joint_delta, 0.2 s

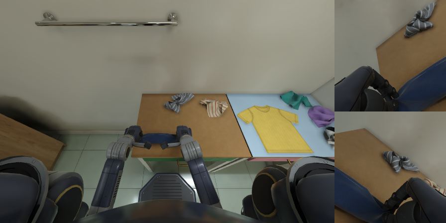R joints 23 -26 -46 118 -30 -57 20, 363 -67 828, 12 4 -99, 99 0 12, 0, tips 15 35 125, 24 49 125, 6 51 125, -10 43 56, -22 42 51. L joints -1 -25 -6 124 -7 -55 9, 364 162 828, 12 -4 -99, -99 -1 -12, 0, tips 16 -37 125, 24 -51 126, 6 -50 126, -10 -43 56, -22 -41 51. Torso joints 596. Base. Head 0 54. Camera 104 1 1448, 58 0 -81, 0 -100 0

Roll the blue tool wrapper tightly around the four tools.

R496494508498510495490500t501514495i498494498m500495497r500500500l500500500 L500492501499502494499500t500487496i499505498m500506497r500500500l500500500 B500500500 E499500
